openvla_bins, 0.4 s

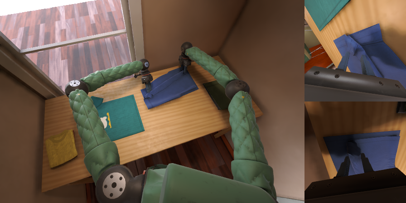R 278 -281 1219, 6 63 78, 48 67 -58, 34. L -23 -93 1127, 21 90 38, 31 -43 85, 34. Base. Camera 1001, 0 -47 -88

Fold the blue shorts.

127 115 111 136 110 110 87 124 109 115 155 137 141 87 128 128 128
